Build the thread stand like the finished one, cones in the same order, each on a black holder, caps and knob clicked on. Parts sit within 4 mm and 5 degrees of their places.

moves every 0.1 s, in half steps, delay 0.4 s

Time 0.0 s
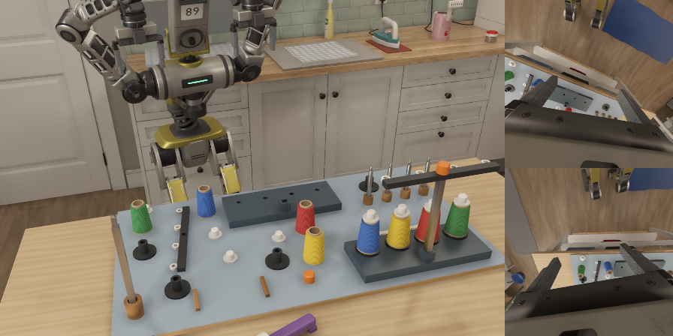C529 R416601578500600500591500541110e359575612 L498598600500600500591500542110e511569666

hold
R500496500 L500496500
R500484500e500484500 L500484500e500484500
R500468500e500466500 L500468500e500466500
R500456500e500458500 L500456500e500458500
R500448500e504456501 L500448500e496458496
R500452500e503458500 L500454500e497460497
R500458500e500460500 L500458500e500460500
R500460500e500460500 L500460500e500460500
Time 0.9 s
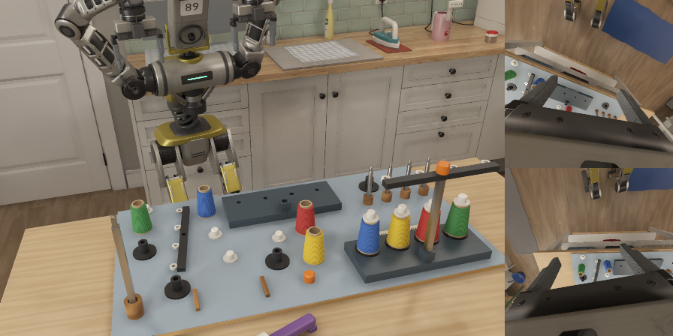C529 R416596578500600500591500541110e359571612 L498593600500600500591500542110e511566666

R500462500e500460500 L500460500e500460500
R500464500e500460500 L500462500e501460501
R500464500e497460500 L500464500e501460501
R500470500e494462500 L500472500e504460504
R500484500e494476500 L500484500e504472504
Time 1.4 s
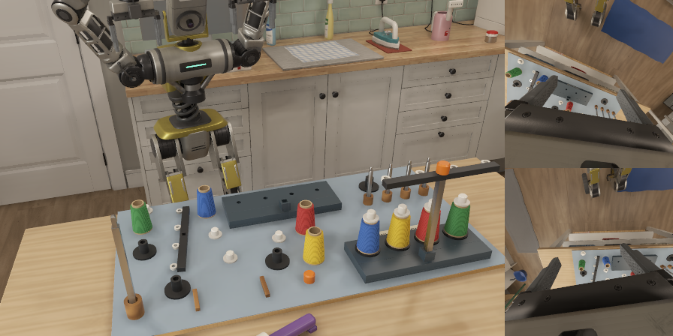C529 R416583578500600500591500541110e360559613 L498580600500600500591500542110e511554666

hold
hold
hold
hold
hold
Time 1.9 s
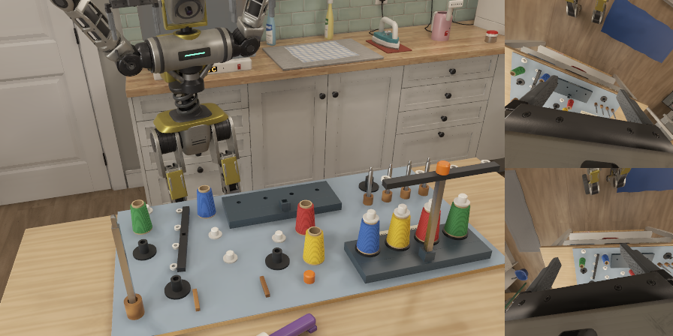C529 R416576578500600500591500541110e359549612 L498573600500600500591500542110e511544666

B505500506
B517500521
B531501539
R507502493 L507504493 B542502553
B549503560
B550503562
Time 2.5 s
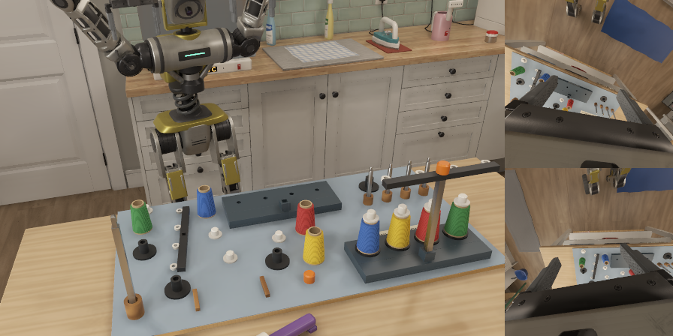C529 R417576577500600500591500542110e360550611 L499573600500600500591500542110e512544666

R501500501 B546502558
B537502547
B525501532
B511500514
R492498503 B507500502
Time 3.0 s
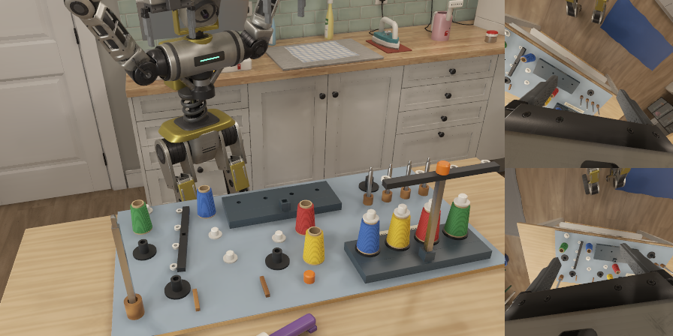C529 R448576556500600500581500559110e386550579 L524573595500600500581500559110e524544662

B516500498
L500500497 B531500499
B544500500
B553500500
B558500500
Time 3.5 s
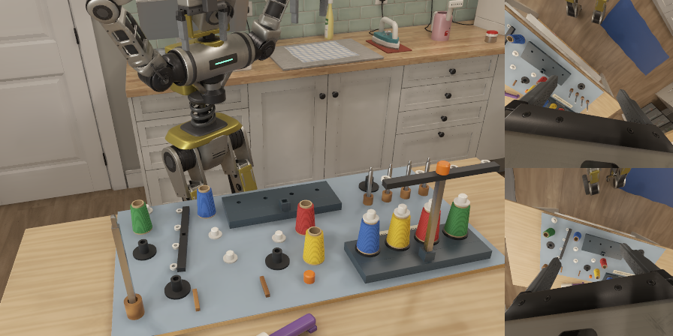C529 R467576548500600500574500567110e402550563 L538573594500600500574500567110e531544660

B560500499
B559500499
B554500500
B546500500
B536500500
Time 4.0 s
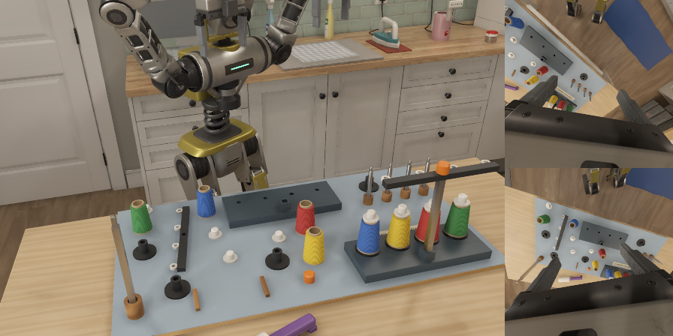C529 R482576529500600500574500567110e418550545 L554573575500600500574500567110e547544642

B523500500
R499498504 B509500499
B501500493
B498500481
R497500500 L499500499 B499500466
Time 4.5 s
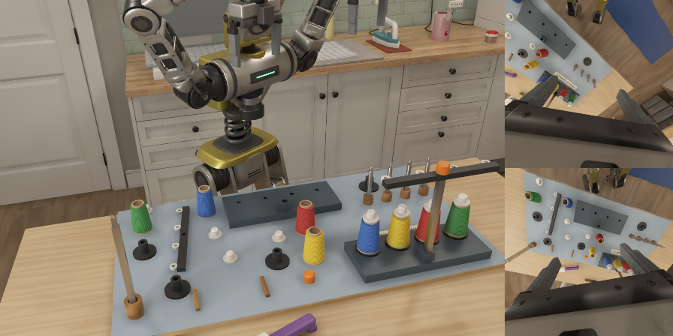C529 R501577508500600500575500567110e437550525 L573573554500600500574500567110e566544621

B500500453
R497500497 B501500443
B501500435
L497500500 B501500430
L499500499 B500500429
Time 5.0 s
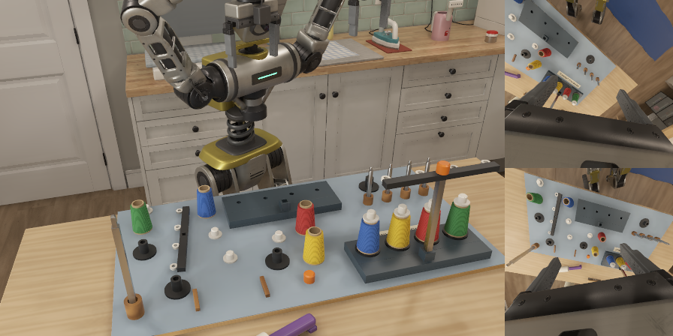C529 R497576507500600500578500562110e433550526 L571573548500600500578500563110e568544615

B500500431
B500500437
B500500445
B500500456
L501500501 B500500469
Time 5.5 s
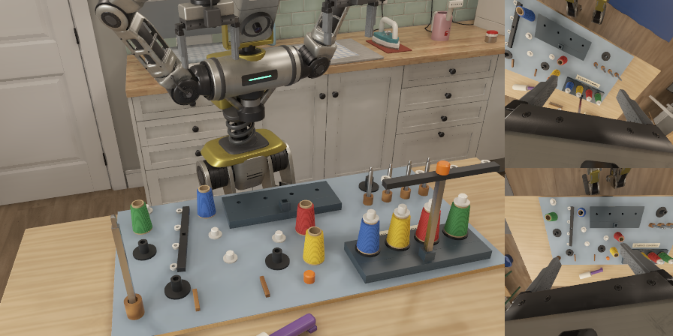C529 R471576507500600500591500541110e415550542 L554573529500600500591500541110e567544595

R503500500 B500500484
L504500501
hold
hold
hold
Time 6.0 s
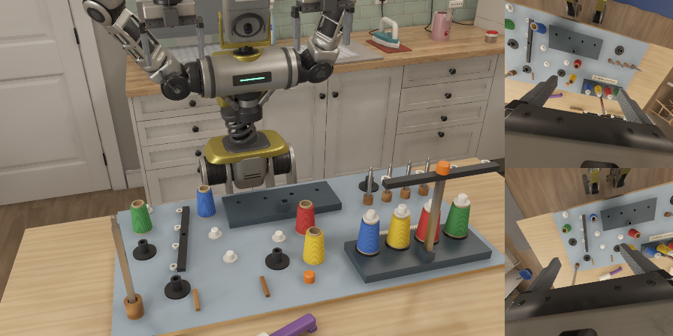C529 R452576513500600500597500523110e404550558 L537573518500600500597500523110e563544580

hold
R500500497499500499500
R501504482492502497500
R502510453482504496500
R500514424469506491500
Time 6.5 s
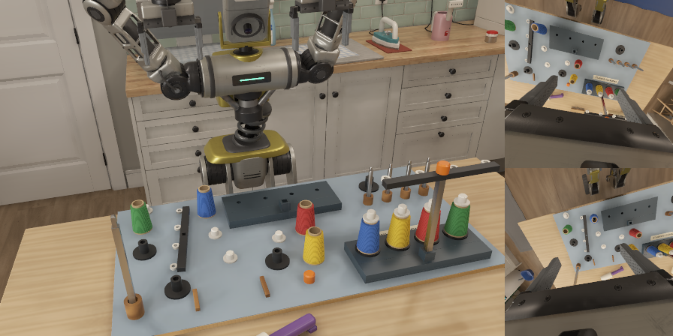C529 R452576513500600500598500522110e404550559 L537573518500600500597500522110e564544580

R499514397458506489500
R495508381451504487500e479520484
R495500376446502489500e476524482
R495490381445500490500
R493482397448496493500
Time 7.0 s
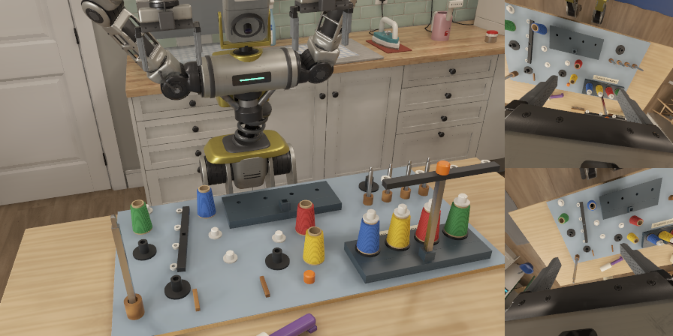C529 R452578503504599486598499519110e402551558 L537573518500600500597500522110e564544580

R495478418455494494500
R496482442466496497500
R499490467482498499500
R500496489492498500500
hold
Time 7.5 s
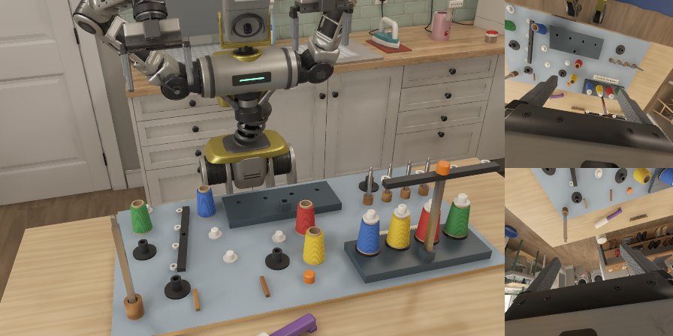C529 R451577472513581442598498520110e397556554 L537573518500600500597500522110e564544580

hold
hold
L510520501500496500460e521504501
L521542504500492500460e544512504
L534566506500488500460e568524503
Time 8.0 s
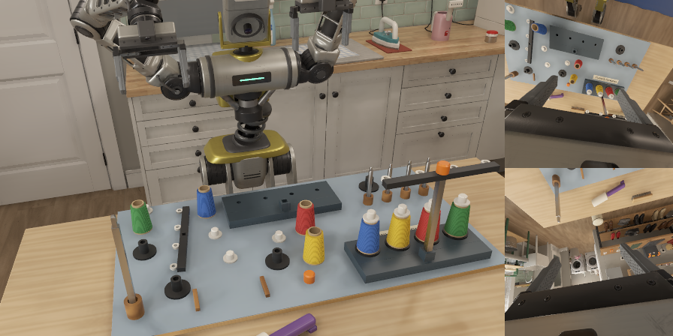C529 R451575464516570430597500522110e395558553 L537573518500600500597500522110e564544580

L541584507500484500466e586536499
L547592507500482500500e588546497
L547594507500482500500e581550499
L545594509500482500500e571550503
L545592509500482500500
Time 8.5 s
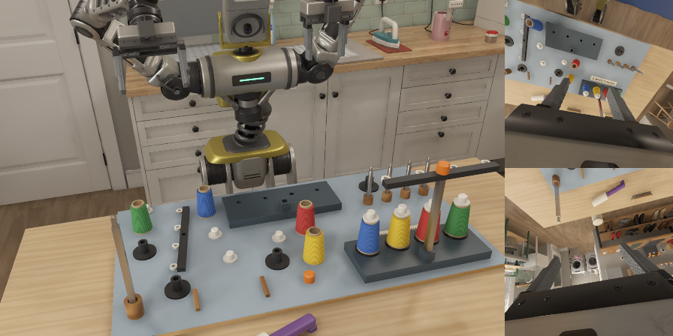C529 R451575464516569430597500522110e395558553 L542581519500600500596500528061e573547581

L547592510500482500500e557550506
L547594510500482500500
L547594507500482500500
L547592507500482500500e544556507
L545592509500482500500e544562507
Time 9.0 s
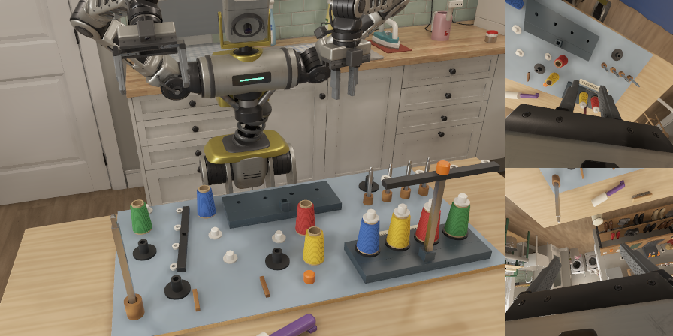C529 R451575464516570430597500522110e395558553 L554608521500600500590500544036e593560581

L545592509500482500500e542566509
L542586509500484500500e535560510
L538576507500486500500e528558509
L527554504500490500500e518542507
L517532503500494500500
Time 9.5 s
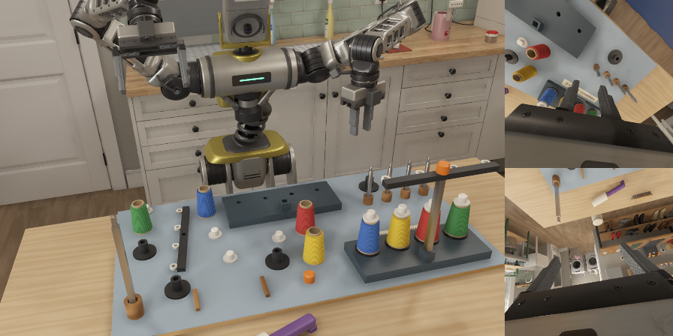C529 R451575464516570430597500522110e395558553 L567634524500600500581500559036e607575584

L507514501
hold
hold
hold
hold
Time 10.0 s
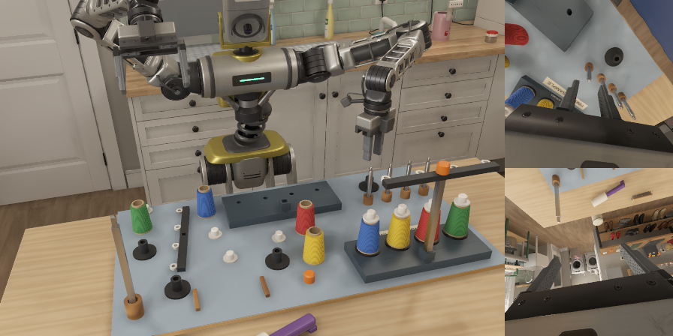C529 R451575464516570430597500522110e395558553 L576651525500600500573500568036e614588586

L500516500
L499534499
L499556499e506528489
L499568499e507536487
L500564500500498500500
L500550500
L500534500
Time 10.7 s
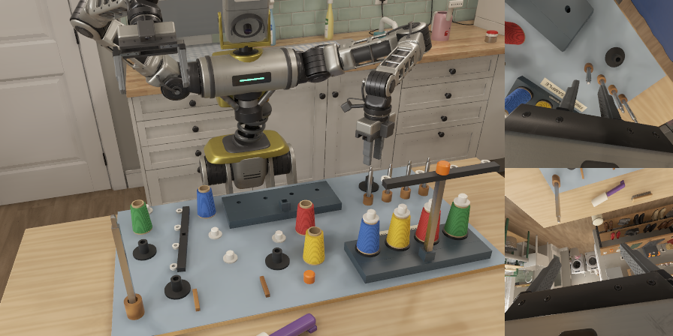C529 R451575464516570430597500522110e395558553 L576656525500600500573500568036e614589586

L500522500
hold
L500502500
hold
hold
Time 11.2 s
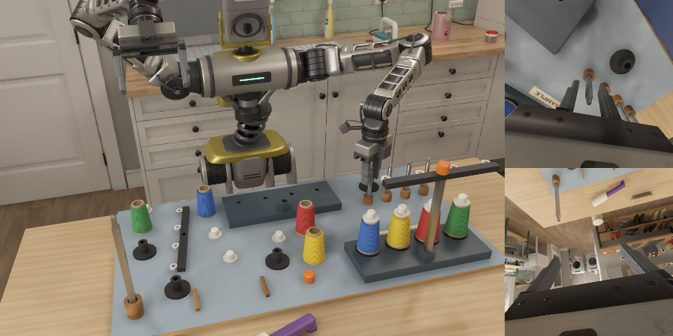C529 R451575464516570430597500522110e395558553 L576671525500600500573500569036e615596583

L500500500500500500464
hold
hold
hold
L500490500
L500472500
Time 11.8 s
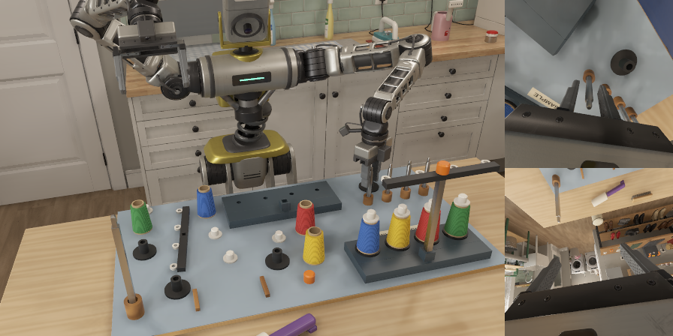C529 R451575464516570430597500522110e395558553 L576672525500600500573500569021e615597582

L500446500
L500424500
L494422503500502500500e494472508
L484438504500504500500e493472504
L463466511500508500500
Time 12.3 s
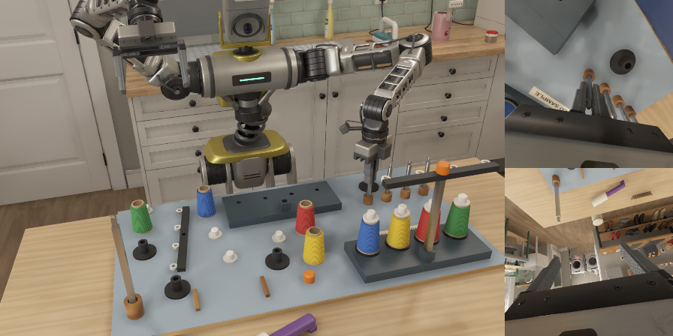C529 R451575464516570430597500522110e395558553 L576669525500600500573500569011e615596583

L438496520500514500500
L421518522500520500500
L412528525500522500500
L415528525501520501500e472486449
L424526525501518501500e469484452
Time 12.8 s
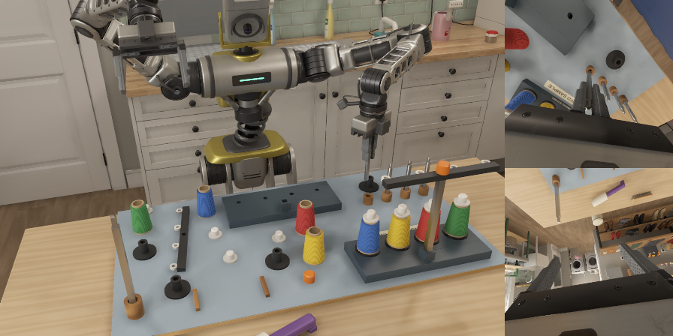C529 R451575464516570430597500522110e395558553 L572652527500600500575500566011e614590585

R500500500 L441522520501514501500
L460514511500508500500
L479506507499504501500
L493502504
hold
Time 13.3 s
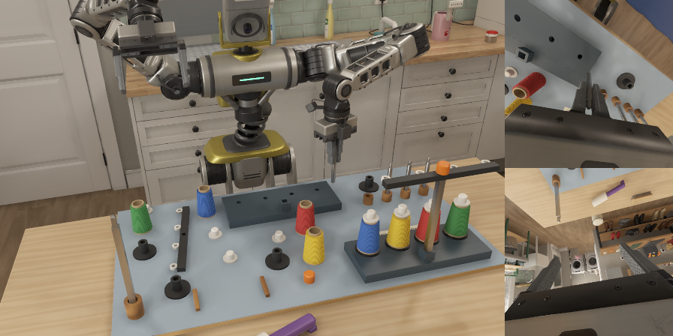C529 R451575464516570430597500522110e395558553 L549659533500600500586500551011e607586572

hold
hold
hold
hold
hold
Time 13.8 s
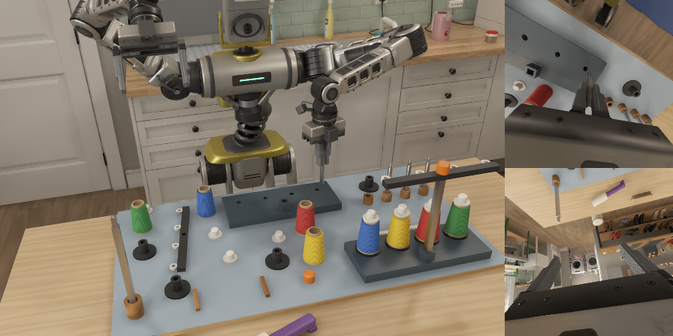C529 R451575464516570430597500522110e395558553 L544661535500600500588500547011e605586568

L486508500
L477518500
L483530500
L494536500
L500534500
L500526500
L500514500
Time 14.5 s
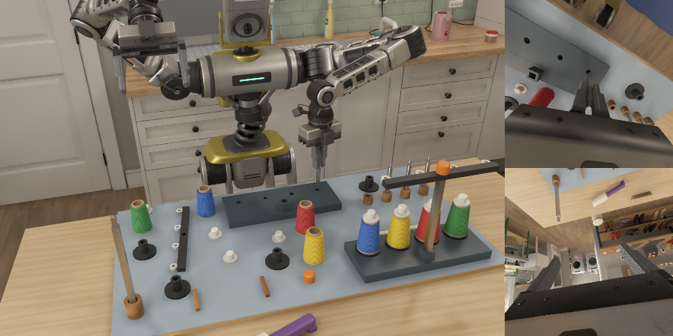C529 R451575464516570430597500522110e395558553 L541663535500600500588500547011e603586566

hold
hold
hold
L500502500500500500519
hold
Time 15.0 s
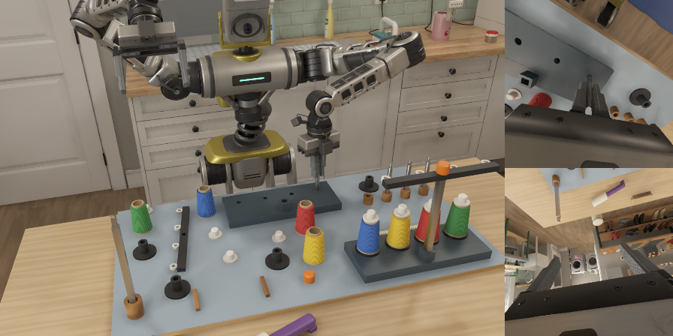C529 R451575464516570430597500522110e395558553 L540670535500600500588500547011e602590563

hold
hold
hold
hold
L500476500
L501450499
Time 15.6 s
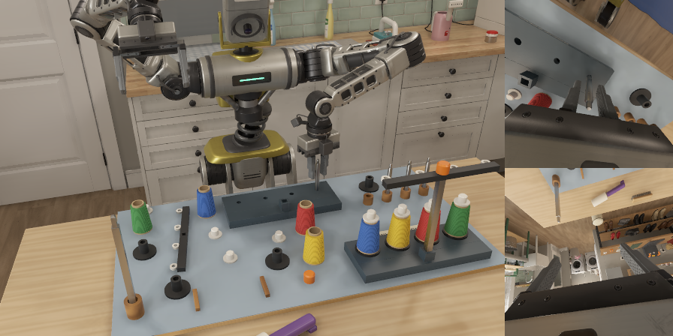C529 R451575464516570430597500522110e395558553 L540670535500600500588500547030e602590563

L507424499e506464528
L520412497501498499500e511462540
L548428494500492500500e527482555
L578454490500488500500
L600482487500486500500
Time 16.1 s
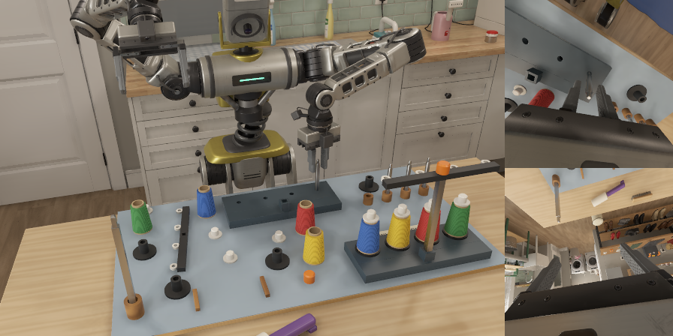C529 R451575464516570430597500522110e395558553 L541663535500600500588500547030e603588565

L608502486501484499500
L608510486501484499500
L606510485501484499500e525526554
L602510486500484500500
L592508487499486499500
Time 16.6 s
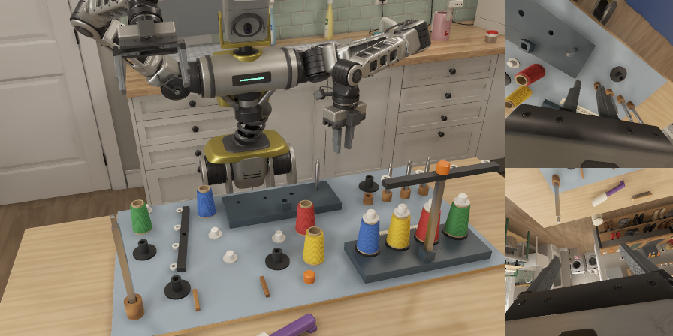C529 R451575464516570430597500522110e395558553 L560649533500600499583501556030e611586580

L565506492500490497500
L540502494501494499500
L517502497
L504502499
L500500500499500499500
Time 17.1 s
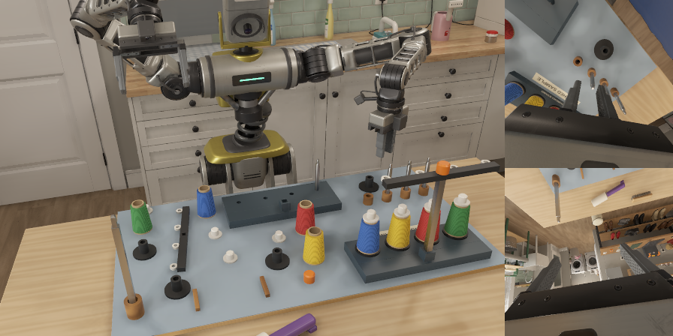C529 R451575464516570430597500522110e395558553 L587652529500600500574500567030e618594594

hold
hold
hold
L499516499500500500506
L499536499
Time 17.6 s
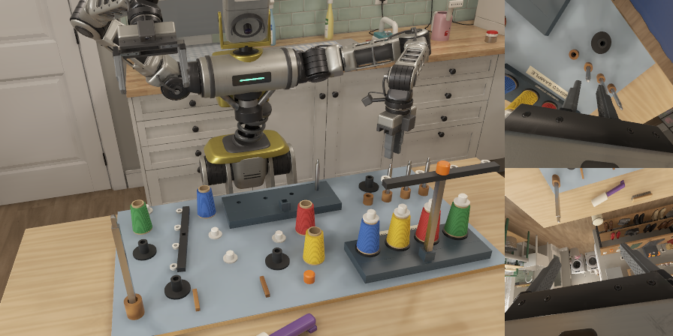C529 R451575464516570430597500522110e395558553 L590652529500600500573500568030e618595595

L501556499
L501570499
L499564499
L499550499
L500536500
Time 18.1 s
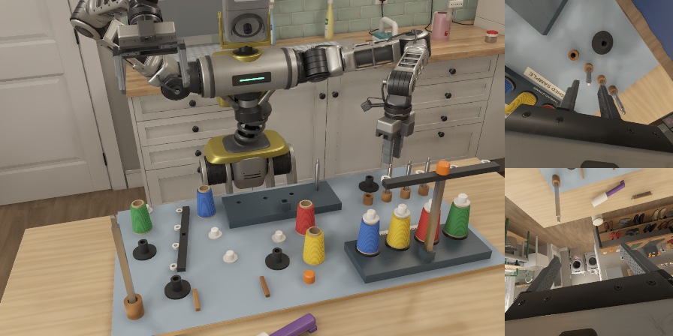C529 R451575464516570430597500522110e395558553 L590657529500600500573500568036e618596595

L500524500
L500510500
L500502500
hold
hold
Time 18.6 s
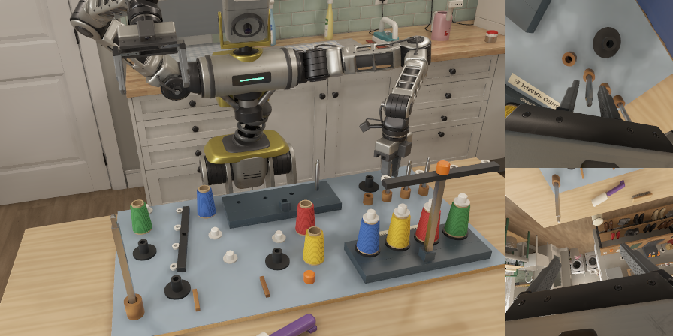C529 R451575464516570430597500522110e395558553 L590672528500600500573500568036e619601593

L500500500500498500464
hold
L500500500500500500500
hold
L500488500
L500466500
L500438500
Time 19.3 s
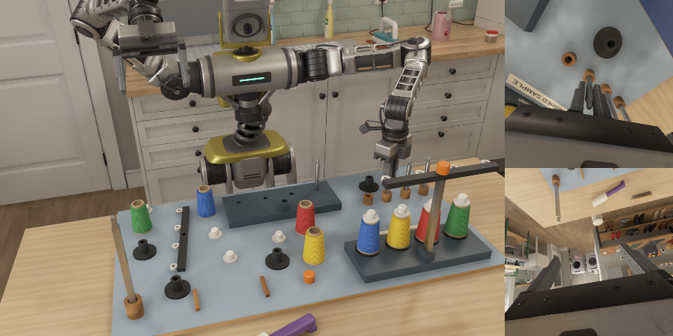C529 R451575464516570430597500522110e395558553 L590672528500600500573500569011e619601593

L500412500
L494406500
L489418500
L465446499500504500500
L434478498500506500500
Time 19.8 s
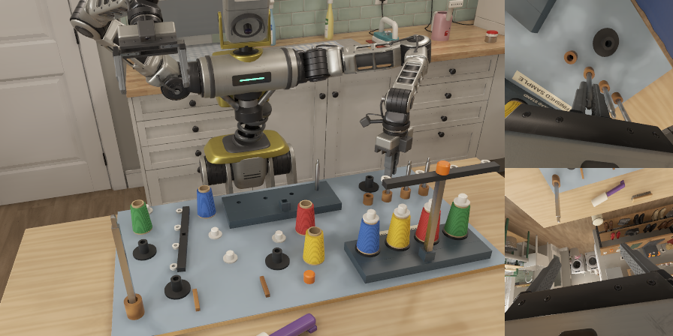C529 R451575464516570430597500522110e395558553 L590665528500600500573500569011e619600594

L409504497500508500500e482474453
L398516497501510501500e476474442
L394518498501510501500e470474436
L394520498500510500500e465478431
L394520498499510501500e456480428
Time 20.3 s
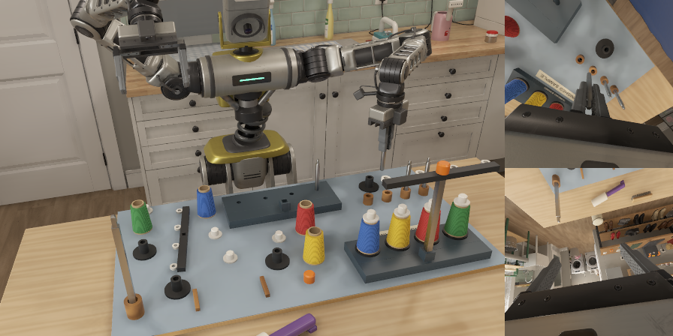C529 R451575464516570430597500522110e395558553 L582647528500600500574500567011e617594591

L393518497500508503500e449480426
L393518497500508503500
L394520496500510500500
L394520496500510500500
L395518497499510501500e420494433
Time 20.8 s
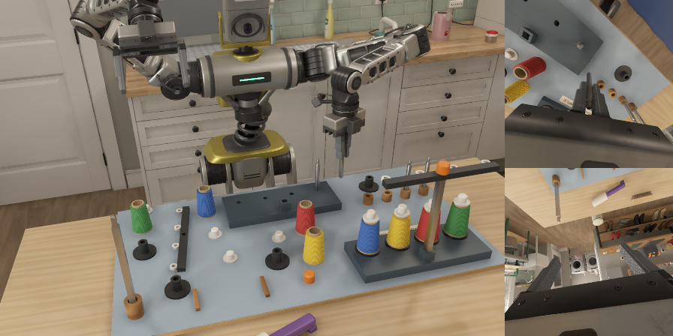C529 R451575464516570430598500522110e395558553 L553652527501600500581499559011e608587573

L400516498499510501500e420496442
L405516498499508501500e418502449
L424514497499506501500e435504463
L449508497500504503500e456504479
L473504499501502501500
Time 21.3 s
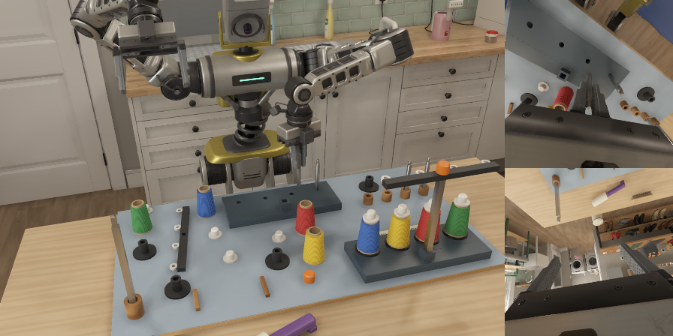C529 R451575464516570430598500522110e395558553 L524657526501600500585499552011e588584552

L492502500500502500500
hold
hold
hold
hold
